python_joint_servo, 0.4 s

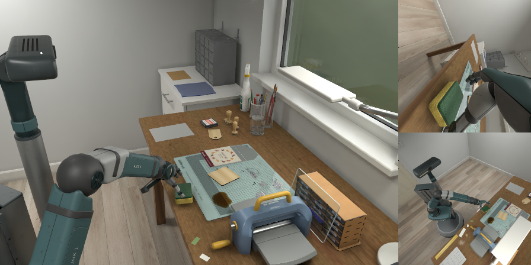R joints -95 29 96 6 -44, 20 664 62, 39 35 -85, -61 79 5, 96, tips 15 -15 120, 21 109 121, 4 113 121. Torso joints 415. Camera 559 -225 851, -40 78 -47, 89 45 -1
arm.servo_j([-1.650, 0.514, 1.669, 0.098, -0.760])
arm.gripper.move(0.096)
arm.move_thumb(0.015, -0.015, 0.120)
arm.move_index(0.021, 0.109, 0.121)
arm.move_middle(0.004, 0.113, 0.121)
torso.move(0.415)

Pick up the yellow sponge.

arm.servo_j([-1.643, 0.575, 1.683, 0.026, -0.760])
arm.gripper.move(0.086)
arm.move_thumb(0.015, -0.003, 0.125)
arm.move_index(0.021, 0.096, 0.126)
arm.move_middle(0.004, 0.095, 0.126)
